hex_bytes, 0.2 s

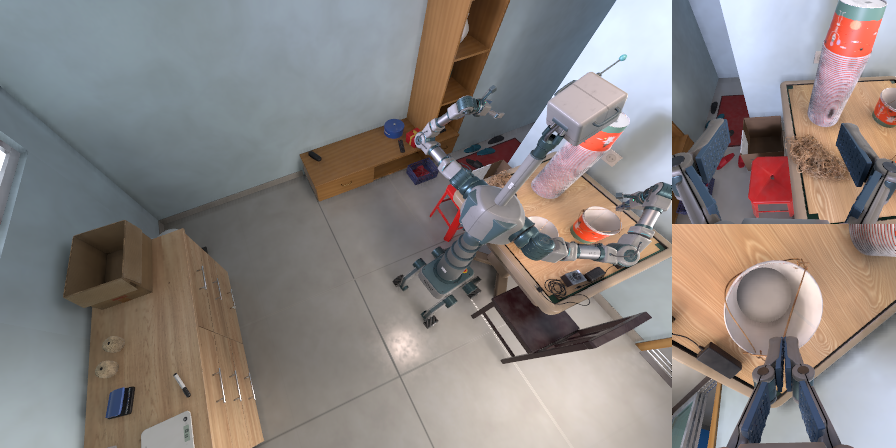R 1356 1246 784, 7 96 25, 25 -26 93, 0. L 763 967 1237, 90 35 27, 28 2 -96, 96. Base. Camera 2314, -6 86 51, 100 6 0

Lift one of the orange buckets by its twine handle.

8717D98428687FA7D5FFC800800800800800800000800800800
